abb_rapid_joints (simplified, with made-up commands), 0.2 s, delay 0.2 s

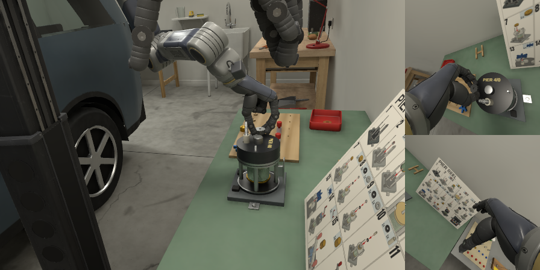R joints 92 49 -53 121 60 -100 1, 368 -393 1248, 0 0 -100, 100 0 0, 96, tips 15 -12 123, 21 106 124, 4 106 125, -13 107 122, -28 104 102. L joints 11 21 -65 87 -16 -86 75, 449 22 993, -1 0 -100, -94 -34 1, 17, tips 16 -30 124, 24 -62 125, 6 -62 124, -10 -40 60, -21 -39 54. Torso joints 817. Base. Camera 387 -644 1288, -11 90 -42, 99 8 -8
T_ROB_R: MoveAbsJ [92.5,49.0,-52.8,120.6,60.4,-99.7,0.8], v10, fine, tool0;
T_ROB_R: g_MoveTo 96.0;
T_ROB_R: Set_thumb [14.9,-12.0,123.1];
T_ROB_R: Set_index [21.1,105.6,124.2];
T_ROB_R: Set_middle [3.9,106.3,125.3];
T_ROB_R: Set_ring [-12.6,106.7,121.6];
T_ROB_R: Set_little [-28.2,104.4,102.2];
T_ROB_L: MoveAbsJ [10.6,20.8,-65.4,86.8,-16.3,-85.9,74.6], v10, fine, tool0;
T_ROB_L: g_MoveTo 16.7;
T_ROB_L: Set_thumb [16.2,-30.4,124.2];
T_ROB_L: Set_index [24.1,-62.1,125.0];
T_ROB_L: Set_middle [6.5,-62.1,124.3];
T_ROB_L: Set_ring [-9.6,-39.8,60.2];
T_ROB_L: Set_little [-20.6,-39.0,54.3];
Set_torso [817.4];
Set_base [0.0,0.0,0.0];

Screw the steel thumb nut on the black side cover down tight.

T_ROB_R: MoveAbsJ [92.2,49.2,-52.8,120.2,60.3,-99.5,0.8], v10, fine, tool0;
T_ROB_L: MoveAbsJ [41.8,18.4,-81.0,93.3,9.4,-60.1,14.9], v800, fine, tool0;
T_ROB_L: g_MoveTo 1.1;
T_ROB_L: Set_thumb [16.1,-45.2,119.7];
T_ROB_L: Set_index [23.0,-56.1,123.2];
T_ROB_L: Set_middle [6.4,-58.0,122.9];
T_ROB_L: Set_ring [-9.6,-40.8,57.2];
T_ROB_L: Set_little [-20.9,-40.0,52.1];
